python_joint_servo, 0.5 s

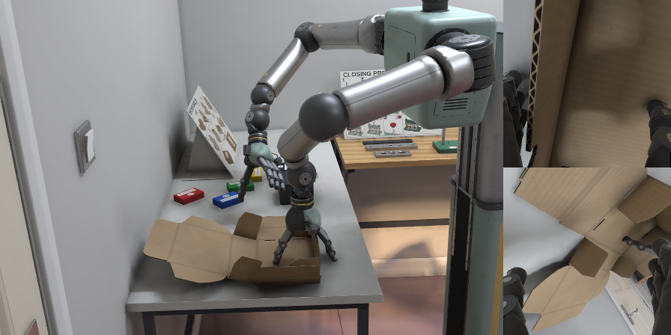R joints 85 60 -119 104 -26 17 3, 494 -181 914, 10 66 -74, -68 59 43, 126, tips 0 -76 145, 23 74 147, 0 73 147, -23 74 146. L joints 80 18 -118 102 -61 -15 -5, 406 64 817, -1 0 -100, 100 4 -1, 126, tips 0 75 145, 23 -74 147, 0 -74 147, -23 -74 147. Torso joints 819. Base. Camera 657 1471 1598, -8 -94 -34, -99 11 -6
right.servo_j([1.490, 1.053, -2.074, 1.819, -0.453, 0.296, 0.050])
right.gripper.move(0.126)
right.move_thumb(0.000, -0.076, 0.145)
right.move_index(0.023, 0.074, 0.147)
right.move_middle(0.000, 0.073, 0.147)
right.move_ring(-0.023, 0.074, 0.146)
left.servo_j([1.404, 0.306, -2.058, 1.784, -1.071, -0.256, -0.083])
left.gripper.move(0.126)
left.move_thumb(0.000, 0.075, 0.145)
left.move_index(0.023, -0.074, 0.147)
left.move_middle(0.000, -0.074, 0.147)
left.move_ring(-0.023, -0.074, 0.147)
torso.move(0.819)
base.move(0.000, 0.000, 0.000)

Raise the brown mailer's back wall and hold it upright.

right.servo_j([1.239, 0.841, -2.004, 1.327, -0.192, 0.962, -0.269])
right.move_middle(0.000, 0.074, 0.147)
left.servo_j([1.390, 0.301, -2.058, 1.729, -1.074, -0.187, -0.112])
left.gripper.move(0.116)
left.move_thumb(0.000, 0.065, 0.149)
left.move_index(0.023, -0.073, 0.147)
left.move_middle(0.000, -0.073, 0.147)
left.move_ring(-0.023, -0.075, 0.147)
